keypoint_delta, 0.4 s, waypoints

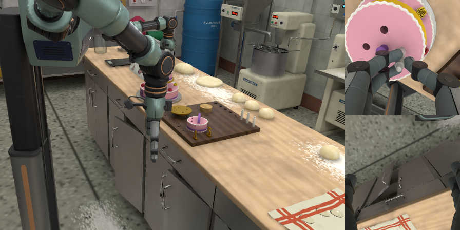R -28 460 815, 0 100 0, -8 0 100, 126, tips 0 -75 146, 12 74 147, -12 74 147. L -9 510 1837, -4 100 6, 85 6 -52, 0, tips 0 9 145, 12 -8 147, -12 -8 146. Base. Camera 727, 2 41 91, 100 -6 0

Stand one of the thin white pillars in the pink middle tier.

R500500501 L499505501501499499501499499t500491496i500507497m500506498
